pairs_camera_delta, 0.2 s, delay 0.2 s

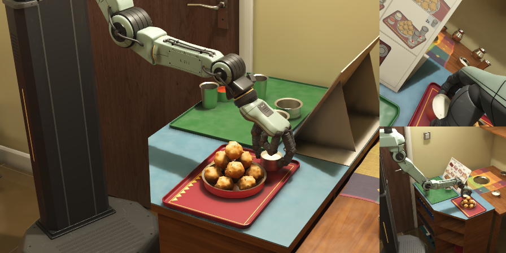R 219 80 1688, 3 90 44, 82 23 -53, 52, tips 19 19 149, 30 90 150, 8 89 150, -14 51 68. Camera 861, -3 -90 -44

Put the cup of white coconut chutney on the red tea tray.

position x=+0 y=+0 z=+1 rotation rx=-0.1 ry=+0.0 rz=+0.0 grip=-1 thumb thumb_x=+0 thumb_y=-1 thumb_z=+0 index index_x=+0 index_y=+0 index_z=+0 middle middle_x=+0 middle_y=+0 middle_z=+0 ring ring_x=+0 ring_y=-1 ring_z=+1
